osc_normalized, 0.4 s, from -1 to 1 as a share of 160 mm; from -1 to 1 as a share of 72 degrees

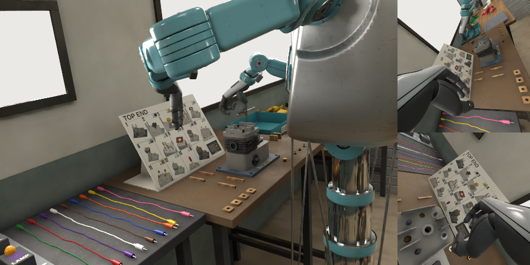R 465 -137 197, 0 0 -100, 89 46 0, 15, tips 18 26 107, 17 68 108, 7 43 74. L 390 269 276, 0 0 -100, -57 82 0, 18, tips 15 -30 124, 21 -63 126, 4 -63 126. Base. Camera -250 957 498, 61 -74 -26, -79 -61 -10

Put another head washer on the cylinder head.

[0.133, -0.416, -0.081, -0.002, 0.000, 0.208, 0.69, 0.000, 0.000, 0.000, 0.000, 0.000, 0.000, 0.000, 0.000, 0.000, 0.000, 0.000, 0.000, 0.000, 0.000, 0.000, 0.61, 0.000, 0.000, 0.000, 0.000, 0.000, 0.000, 0.000, 0.000, 0.000, 0.000, 0.000, 0.000]
